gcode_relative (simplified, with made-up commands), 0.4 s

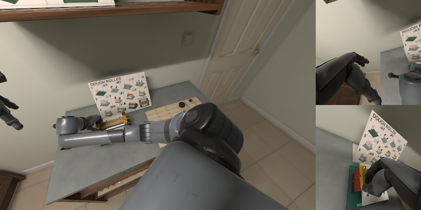R 614 -111 132, 1 1 -100, 46 -89 0, 19, tips 17 30 123, 25 65 125, 6 64 125, -13 42 57. L 605 59 430, 0 0 -100, -100 0 0, 96, tips 17 13 122, 29 -106 123, 6 -107 125, -18 -107 121. Base. Head -53 47. Camera 99 -62 711, 41 -54 -73, -80 -61 0

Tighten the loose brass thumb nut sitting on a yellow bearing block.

T1 G91 G1 X-2.0 Y-0.5 Z-0.1 A-0.2 B0.1 C47.5 S25.4
T1 M100 (thumb) -0.2 -4.3 0.4
T1 M100 (index) 0.2 3.1 0.2
T1 M100 (middle) 0.0 3.6 0.4
